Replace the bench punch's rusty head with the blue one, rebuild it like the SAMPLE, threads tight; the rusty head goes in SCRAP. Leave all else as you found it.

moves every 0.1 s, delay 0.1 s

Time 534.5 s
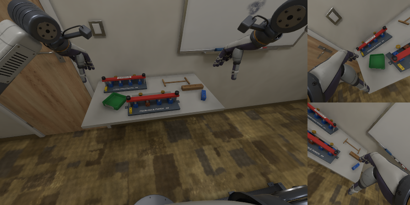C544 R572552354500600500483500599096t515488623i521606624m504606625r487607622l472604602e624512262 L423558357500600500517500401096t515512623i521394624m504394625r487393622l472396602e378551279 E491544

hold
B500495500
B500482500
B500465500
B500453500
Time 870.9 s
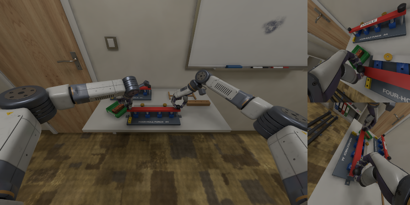C538 R536608376501600500404501527019t514529624i524563625m506563625r490542556l478541551e598567304 L457608375499600500556500417019t515471624i524436625m506438625r490458556l478459551e406551308 E500538

R500498500501546501500t503526491i498487496m500486495 L500499500500546499500r499499499
R500499500501545501500t503524492m500487495 L501499499500545499500
R500499500500545501500t503522493i498489497m500488495 L501499499500545500500
R500499500500545500500t502517495i498492498m500491497 L501499499500545500500t501481494i499509498
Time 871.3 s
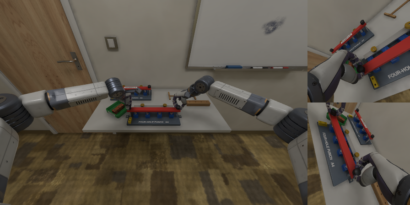C539 R537609376500600500441500580019t514529624i524563625m506562625r490543556l478541551e608563297 L457609375500600500493500400019t516471624i523435625m506438625r490457556l478459551e392553299 E500538

R500499500500543500500t502514496i499493498m500493497 L501499499500543499500
R500499500500542500500t502512497i499494498m500494497 L501499499500542499500
R500499500500542500500t502510498i499495499m500495498 L501499499500541500500
R500499500500542500500t502508498i499496499m500496498 L501499499500542500500t501483495
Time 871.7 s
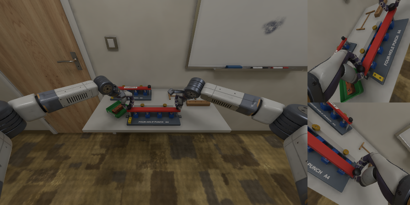C539 R537609376500600500497500600020t514528624i523563625m506563625r490543556l478541551e605561300 L457609375500600500438500422019t515470624i523435625m506438625r490457556l478459551e387556295 E500538

R500499499500543500500t502510498m500494498 L501499499500543500500t500485495i499508497m500507497e515523510
R500499500499546500500 L501499499500546500500t500485496e525526516
R500499500499551500500t502511497i499495498 L500499498500551500500i499507498
R500499500499555500500e452503521 L500499498500554500500t501483495i499508498
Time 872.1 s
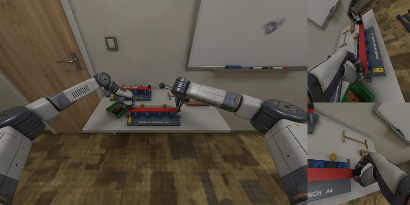C539 R537609376499600500556500583020t514527624i523563625m506563626r490543556l478541551e594562307 L457609375500600500404500472019t514471624i523436625m506438625r490457556l478459551e393565299 E500538

R500500499499555500500m500495498e450491520 L500499499500555501500t502482494m500509496
R499499499499545499500t502506499i500498500m500497499e460482513 L501499499500545501500t501490497i500505498m500505498
R500499499500525499500t501500500i500500501m500499500e476483508 L500499498500525501500t500499500i500501500m500501500
R500499499500510500500t500498500i500502500m500502500 L500498498500510501500t500502500i500497500m500498500
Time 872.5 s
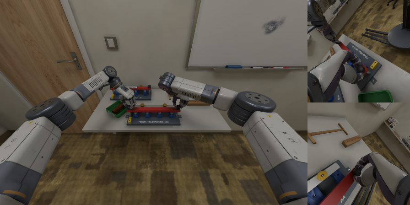C539 R536609376500600500595500530021t513527624i523564625m506563626r490543556l478541551e577559313 L458609375501600500408501538020t514472624i523436625m506438625r490457556l478459551e413565310 E500538

R500498499t501496500i500504500m500504500e496493501 Lt500503500i500495500m500495500e504499501
R500498500499501500500t501494500i500507499m500509499r500499502l500499501e498492500 L499498500t501504500i500493500m500491500r500501502l500501501
R500498499t501496500i500506500r500498504l500499503e499492500 L499498500t502504499i500496500r500501504l500501503
R500499499499490500500t501499500m500504500r500497505e507488498 L499498501500489501500t502503500m500496500r500502507l501502506
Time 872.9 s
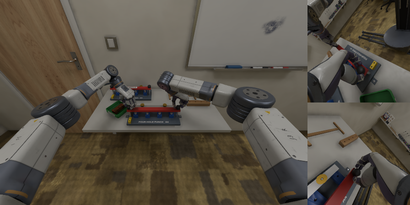C538 R537608376500600501597500526032t514522624i523569625m506570625r490543557l478541552e574555314 L458608375501600500409501542031t514477624i523430625m506431625r490458557l478459551e417564312 E500538

R500499500500469500500r500499506l501499506 L499499501500469501500t501501500i500499501
R500500500500453500500e541488486 L498500500500453501500r500500504
R500500499500446500500r500501503l501499504 L499500499501446500500t500499500r500500502l500500502
R500499499500446500500r500500502 L500499499501445499500r500500502
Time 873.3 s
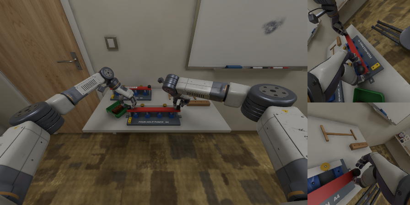C539 R536608376500600500575500566035t515522624i523571625m506572626r490541563l479539558e583551312 L457608375499600499400499498035t515478624i523428626m506428625r490459563l479461557e404566306 E500538

R501500499500449500500l500500501 L501500499501449499500r500500502l500500502e463492476
R500500500500453501500r500499501l500500501 L501500500501452499500r500500502
R500500501500455501500r500499501 L501500500500455499500
R500500501500456501500 L500500500500456499500l501500501
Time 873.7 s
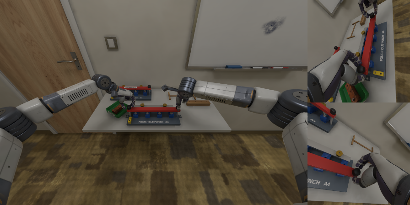C538 R536608376500600500514500599035t515522624i523571625m506572626r490540565l479539559e599551304 L457608375499600500426500433035t515478624i523428626m506428625r490460566l478461559e389563297 E500538

R501500501500457501500 L500500500500457500500
R501501500500458501500e514504489 L500501500500457500500
R501500501501458501500 L501500501500457500500
R501500501501459500500 L500500501500458500500
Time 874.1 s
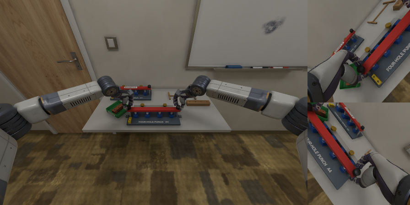C538 R536608376500600500454500589035t515522624i523571625m506572626r490540566l479539560e608553298 L457608375500600500477500403035t515478624i523428626m506428625r490460566l479461560e388559296 E500538

R501500501500459500500 L500500501500458500500
R500501501500458500500 L500501500500458500500
R499501501500456500500e479530514 L500502500500456500500
R499502500500450500500e467530520 L500501500499450500500
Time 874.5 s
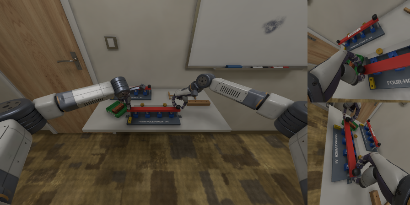C538 R537607376500600500413500549035t515522624i523571625m506572626r490540566l479539560e606558299 L457607375500600500536500407035t515478624i523428626m506428625r490460566l479461560e396559302 E500538

R500503499500445500500t500505500i500495500m500494500 L500501501499445501500t500496500i500506499m501505500
R500502500500445500500 L501503500499445501500e549499520
R500500500500449500500t500505500i500495500m500494500 L501503499499449501500t500496500i500506500m500505500e546488516
R499499500500467499500t500504500i500495500m500496500 L500500499500467500500t500496500i500504500m500505500
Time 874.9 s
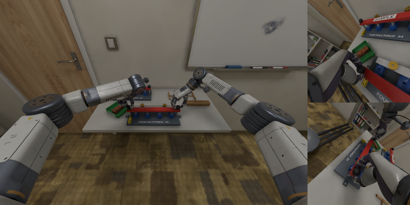C539 R536609376499600500403499477026t515526624i523567625m506567626r490540566l479539560e590566308 L457609375500600500590500455027t515475624i523434625m507433625r490460566l479461560e413560311 E500538

R499498500501486499500t500502500i500499500m500499500
Rt501510498i500496499m500495498r500500499l500500499 Lt500496499m500502499
R501499500t502520494i499492497m500491496r500500497l500500497 L500500500499500500500t501485496i499507498m499505497r500500498l500500498
Rt503528490i498487496m499487494l501500497 L500500500t502476491i498512496m499510495r500500497
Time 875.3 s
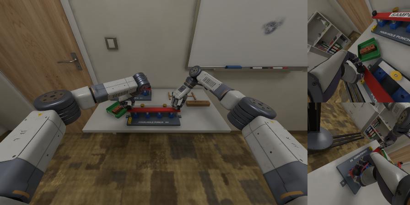C539 R536609376499600500410500457021t515528624i524564625m506564625r490540565l479539559e579564313 L457609375500600500597500474022t515473624i524435625m506436625r490460566l479461560e420558313 E500538

Rt502526490i498488496r500500497 Lt503474490i498513495m499511495r500500497l501500497
Rt502526490i498486495m499486494r500500497l501501498 Lt503477492i498512496m500510496r500500497
Ri498486496l501500498 Lt503483495i499510497m500508497r500500497l501499497
R499498499t502524491m500487495r500500497l500500498 Lr500500497
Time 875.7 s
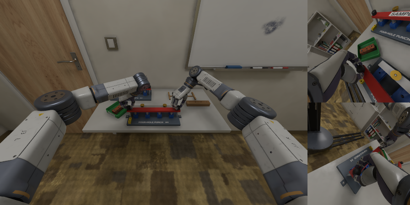C539 R536610376500600500409500457019t515530624i523564625m505563625r491540561l479540556e579564313 L457610375500600500597500474019t514471624i523436625m506437624r490460562l479461556e420558313 E500538

R499497499t502523492i499488496m500489495l500500498 Lm500507498r500500497l500500498
Rt502520493i499490497m500490496r500500497l500500498 Lr500499497l500500498
R499497499500500500500t501517495i499492498m500492497r499501498l500501498
Rt501514496i499493498m501493498
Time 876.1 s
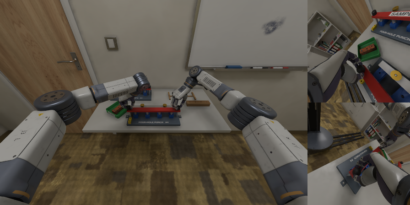C539 R536609376500600500409500458019t515529624i524563625m505563625r491540558l479540553e579564312 L457609375500600500597500474020t515471624i524437625m506437625r490459559l479460553e420558313 E500538

Rt501513497i499494499m501494498r499501499l500501499 Lt502484496i498508498m500506498r500499498l500499498
R500498500500512500500t501510497i499496499m500495498r500501499l500501499 L500499500501512500500t502485496
R500498500500532500500t501509498m500496498 L500499500500533500500
R500498499500549500500t500507498i499498499m500497499r500502499 L500499500500549500500r500499499l500499499
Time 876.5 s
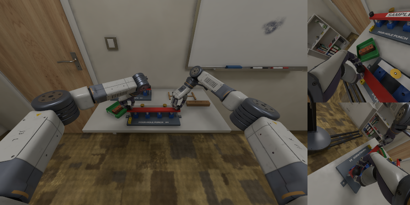C539 R536609376500600500405500468020t515528624i524564626m506563626r490541557l478541552e581565312 L457609375500600500593500464020t515472624i523436625m506437625r490458557l478459551e419558313 E500538

R500498499500555500500r500501500 L500499500500555500500t502483495i499509497
R500498500501555501500t502509498i499496499m500495498r500501500e546497473 L500499499500554500500t502486496i499508498m500505498e455484479
R500498500501550501500t503512497i499494498m499493497 L500499499500550499500
R500498499501547501500t503513497 L500499499500546499500t501485496
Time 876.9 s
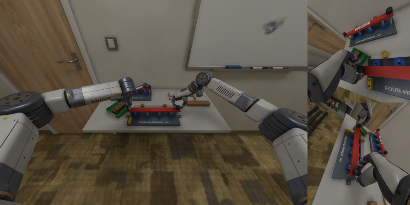C539 R536609376501600500409501541021t514528624i523564625m507564626r490542557l478541551e602567302 L457609375499600499543500410020t516472624i523436625m506437625r490457556l478458551e402555306 E500538

R500499499500545501500t503514496m499493497e512494492 L500500500500545499500t501483495i499510497m500507497e471502481
R500498499500545500500t503516496i499493498m500492497r500501499 L501499499500545499500t501481494i499511496
R500498500500545500500t503516495i499492497m500491496 L501499499500545499500
R499498500500544500500t503516495 L501499499500543499500
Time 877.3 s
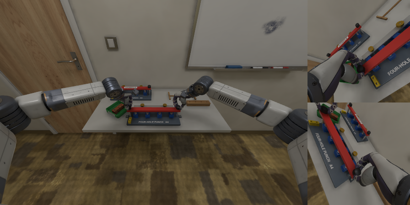C539 R536609375500600500451500587020t514529624i523564625m506564626r490543556l478541551e608564297 L457609375499600499481499402020t515471624i524436625m506437625r490457556l478458551e390554298 E500538

R499498500500543500500e485494512 L501499499501542499500m499508497
R500498500500542500500t504518495i499491498m500490496 L501499499501542500500t502479493i498512496m499509496
R500498500500542499500t504520494i499490498 L501499499500542500500
R500498500500543499500i499490497m499489496 L501499499500543500500e514522510
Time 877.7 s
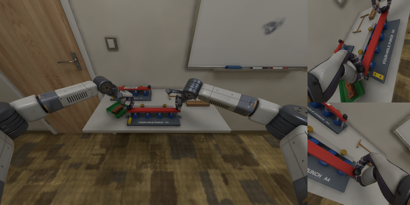C539 R536610376499600500508500600020t514529624i524564625m506563625r490543556l478541551e604563300 L457610375500600500429500429019t515471624i524436625m506437625r490457556l478458551e387558296 E500538

R499498500500545499500t503518494m499490496e465498521 L500499499500545500500t502478492e523529515
R499498500500550499500t503515496i498493498m500492497 L500499499500550500500
R500498500499554499500t503513497i498494498m500493497 L500499499500554500500
R500498499499555499500t504512497m500494497e450494520 L500499499500555500500
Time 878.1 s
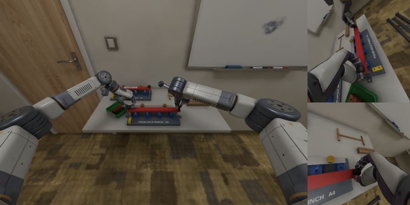C539 R536609376499600501568500573020t514529624i524564625m506563626r490543556l478541551e591562308 L457609375500600500401500488019t515471624i524436625m506437625r490457556l478458551e396566302 E500538

R499498499499548499500t502508498i500496499m500496498e457481515 L500499498500548500500t501486496i499508498m500506498
R499498499499530499500t500502500i500499500m500499500e473481508 L500499498500529500500t500497500i500502500m500501500
R500497499499512499500t500498500i500501500m500501500 L500498498500511501500t500501500i500498500m500498500
R500497499499504499500t500496500i500503500m500503500e495492502 L499498498500503501500t501502500i500496500m500496500
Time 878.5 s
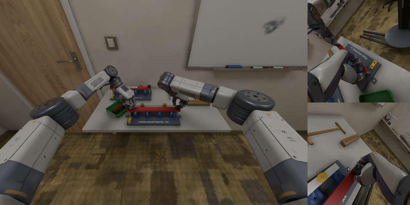C539 R536609376499600500596501527022t513528625i524565625m506565626r490543556l478541551e575558314 L458609375501600500409501541021t514473624i524436625m505437625r490457556l478458551e416565311 E500538

Rt501494500i500506500m500507500r500499501l500500501 L499498499t501504500i500493500m500493500r500500501l500500501
R500497500500500500500i500507500m500507499r500497503e499490500 Lt501504500m500493500r500500503l500501503e500500500
R500499499500493500500i500504500m500504499r500498506l501498505e506486498 L500499501501493501500r500501503l501503504
R501499500500474500500t501499500r500499506l500499503 L499499501500474501500m501498500r500502507l500501504
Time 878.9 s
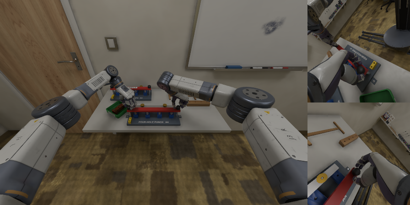C538 R536608376500600500596500527035t514522625i524572626m506572625r490541558l478541552e574555315 L458609375500600500409501542033t515477624i524430625m506429625r490458558l478459553e417564312 E500538

R501499500500456500500r500500503e539489487 L498499500500455501500
R500499499500447500500r500500502l501499503 L499500499500446500500r499500504l500500502e442505470
R500499499500445500500r500500502 L500500499501445500500r500500502
R500500500500449500500l501499503 L500500499501448499500r500500502l501500502
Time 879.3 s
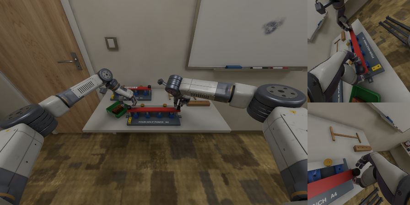C538 R536608376500600500563500577035t515522625i524572625m506572625r490541563l479539557e587550310 L457608375499600499402499482035t515478624i524429625m506428625r490459564l478460556e400566304 E500538

R501500500501453500500r500500502l500500502 L501500500501452499500
R500500500501455500500 L501500500501455499500l500500502
R501500500500456501500r500500501 L500500500500456499500
R501500501500457501500 L500500500500457499500
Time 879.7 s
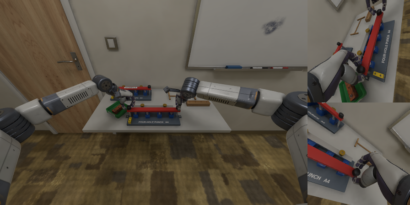C538 R536608376501600500501500600035t515522625i524572625m506572625r490541565l479539559e602552302 L457608375499600500435500424035t515478624i524429625m506428625r490459566l478460558e388563296 E500538

R501501501500458501500e515504489 L500500500500457500500l501500501e501497501
R501501501500458501500 L501501501500457500500
R501500501500459500500 L501501501500458500500e518498514
R501501501500459500500 L500501501500458500500
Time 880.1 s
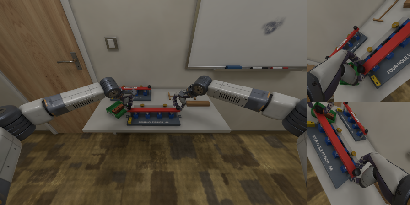C538 R536608376500600500444500583035t515522625i524572625m506572625r490541566l479539559e608554298 L457609375500600500489500401035t515478624i524429625m506428625r490459566l479460559e389562297 E500538

R499501501500459500500e491521506 L500500501500458500500
R499501501500457500500e482531513 L500501500499457500500e531498518
R500501501500451500500e470532518 L500501500499452501500
R501502500500446500500t500505500i500495500m500496500 L500501501499446501500t500495500i500505500m500504500
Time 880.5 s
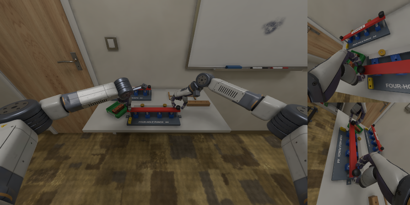C538 R536608376500600500407500537035t515522625i524572625m506572625r490541566l479539559e605562301 L457609375501600500548500412035t515478624i524429625m506428625r490459566l479460559e398561304 E500538

R500502500500444500500 L500502500499444500500e549499521
R499501500500446500500t500505500i500494500m500496500 L500502499499447500500t500495500i500505500m500504500
R499500499500463500500t500505500i500495500m500496500 L500500499500464501500t500496500i500504500m500504500e533484511
R499499499t500502500m500496500 L500501499500483501500t500501500m500504500
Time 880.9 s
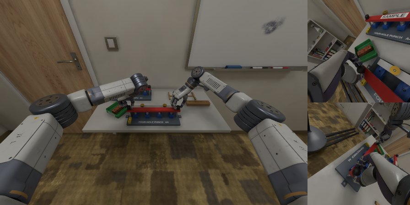C539 R536609375499600499408499460025t515526625i524565626m506567625r490541566l479539559e580565312 L458610375500600500596500471024t515473624i524435625m506433625r490459566l479460559e420560313 E500538

R501499500501496499500t500503499i500499500m500501500 Lt501493498i499503499m500502499
Rt500512496i499495498m500497498r500500499l500500499 L500500499t502483495i499507498m499505498r500500497l500500498
Rt502523493i498490497m500492497r500500497l500500497 Lt502482494i499508497m499505497
R499499500500502499500t502525491i498488496m499490496l501500497 L500499500500502500500t501483495i499509497m500506497r500500497l500500497
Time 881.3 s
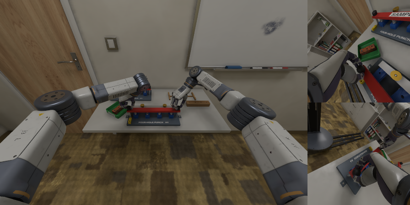C539 R536610376499600500410499457022t516528624i524564625m506565624r490541565l479539559e579565313 L457610375500600500597500475021t515472624i524436625m506436624r490459564l479460558e420558313 E500538

R499500500500518499500t501521493i499489496m499493497r500500497 L499499500500518500500t502480494i498510497m500507497r500500497
R499500500500539499500t502524492i499488496m499491497r500500497l501501498 L499499500500539500500r500500497l501499498
R500500500501552500500t502526490i498487495l500500498 L499499500500552500500t502478493i498512496m500509497r500500497l501499498
R500500500501555501500m500491497r499500497l500500498e553502471 L499500500500555500500t502476492i498514496m500510497r500500497l500499498e454486479
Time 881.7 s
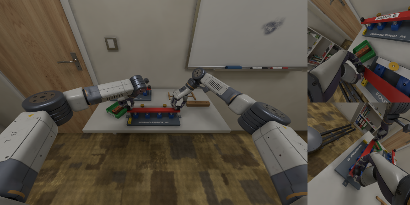C538 R536610376501600500400501501020t515529624i524563625m506564624r491541561l479539555e594568306 L457610375500600500576500435020t515471624i523436625m506436624r490459560l479460555e409557310 E500538

R500500500500553501500m500490496l500500498 L499500500500553499500t502475491i498515495m500510496l500500498
R499500501500549501500t502523492i498488496m500491496r500501497l500501498 L500500500500549499500t502474491r500499497l500500498
R499500501500546501500t502521493i498488496m500491496l500501498 L500500501500547500500t502475491l500500498
R500500500500544501500t502524491i498487496m500491496r500501498e509495494 L500500500500545500500i498514495e473501482
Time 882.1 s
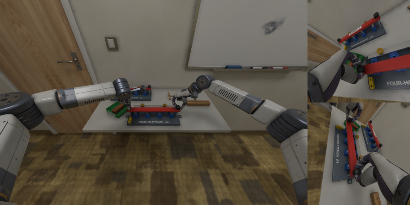C538 R536609376500600500419500559020t515529624i524563625m506564624r490541558l479540553e606566299 L457609375500600500524500403019t515470624i523436625m506437624r490459558l479459553e397554303 E500538

R500500500500544500500t503526491m500490496l500501499 L500500500500543499500t502476491r499499499l500499499
R500500501500544500500r499501499 L500500500500543499500t501478492m500509496l500499499
R500499501500543500500t504525491l500501499 L500500500500542499500i499513496r499499499
R500500501500542500500e485496512 L500500500500542500500
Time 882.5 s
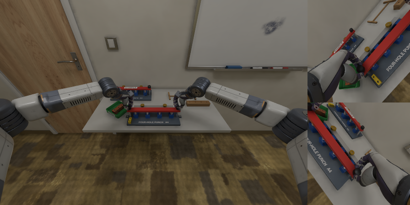C538 R536609376500600500468500595020t515529624i524563625m506565624r490542557l478541551e608564298 L457610375500600500463500407020t514470624i523436625m506436624r490458556l478458551e388555297 E500538

R500500500500542500500 L501500500500542500500
R500500500500542500500 L501499499500542500500
R500500500500543500500t503523492r500501499e472498518 L501499499500542500500e514524509
R501500500499546500500 L500499499500546500500t503479493i497512496r500499500e525528516
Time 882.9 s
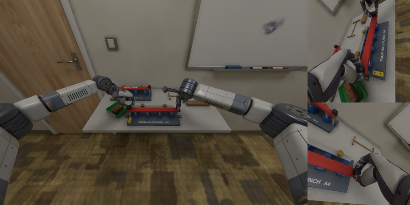C539 R536609376500600500527500596020t515530624i524563625m506565624r490542556l478542551e601563303 L457610375499600499418499443019t514470624i525436625m507436624r489458556l478458551e388559297 E500538

R501500500499550500500 L500500499500551500500
R500500500499553500500e454501520 L500500499500554500500t504479493
R500500499500554500500e453492518 L500500499500554500500
R500500499500545499500t502513496i498493498m500495498e461482513 L500500499500545500500t502488497i499507498m499505498
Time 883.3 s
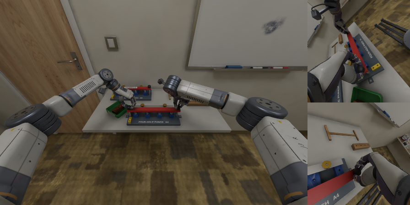C539 R536609376499600500583501555020t515529624i524563625m506565624r490543556l478542551e585563311 L457609375500600500401500510020t514471624i523437625m507436624r490457556l478458551e402567305 E500538

R500500499500525499500t500501500i500499500m500499500 L501499499500526500500t500499500i500501500m500501500
R500499499500509500500t500498500i500502500m500502500e491489503 Lt500502500i500498500m500498500
R500499499t500496500i500504500m500504500 L500499499500503501500t500503499i500496500m501495500
R500498499t500494500i500506500m500506500r500499502l500499501e500491500 L499499499t500504499i500493500m500493500r500501502l500501501e502498502
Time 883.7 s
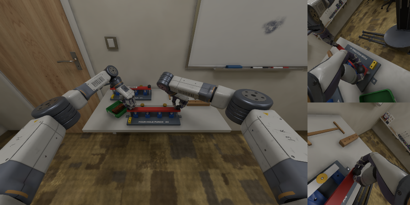C539 R536609376500600500597500526024t515527624i525565625m506567624r490543556l478542551e574557314 L458609375501600500409501542025t513474624i523435625m506435624r490457556l478458551e417564312 E500538

R500498499i499506500r500498504l500499504e500491500 L499498500t501504500m500495501r500502503l501502503
R500498500500490500500m500502501r500499503l501498506e509487497 L499498501501489501500r501503504l501502506
R500499501500470500500t500499500r500499506 L499499501501469501500t501501501r500501506l500500504
R501499500500453500500l500500502e541487486 L498499500500452500500l500500502
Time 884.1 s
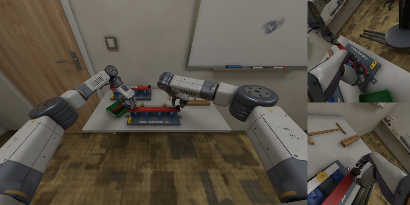C539 R536609376500600500594500535035t515522624i524572625m506572625r490541560l478540555e575554314 L457609375499600500406499533035t514478624i523429625m507429625r490460560l479460555e415564311 E500538

R500499499500446500500r500500504l500500502e547496482 L499500498500446499500r500501503l500500502e443505470
R500499499500445500500r500500502 L500500499501445499500r500500502
R501500500500449500500r500500502l501499503 L501500500501449499500r500500502
R501500500500453501500l501500501 L501500500501452499500l501500501
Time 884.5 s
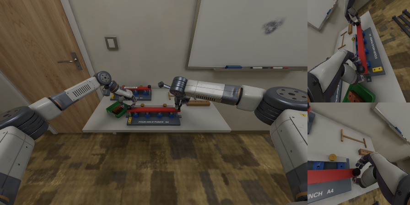C538 R536608376501600500545500590035t515522624i524572625m506571625r490541564l478539558e592551308 L457609375499600500408499460035t514478625i523429625m507429625r490460564l478460558e394566301 E500538

R500500500500455501500r500500501l501500501e530503481 L500500500500455500500r500500501
R500500500500457501500 L500500500500456500500r500500501l500500501
R500500501501457501500 L500500500500456499500
R501501501501458501500 L501500500501457499500l500501501
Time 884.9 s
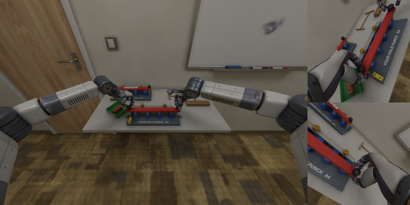C538 R536609376500600499483501599035t515522624i524572625m506571625r490541566l479539559e605553301 L457609375499600500449499414035t514478625i523429625m507429625r490460566l478460559e387562296 E500538

R501500501500458501500 L501500501500458500500
R501500501500459500500 L501501501500458500500
R500501501500458500500 L500501501500458500500
R500501501501458500500 L500501500500458500500
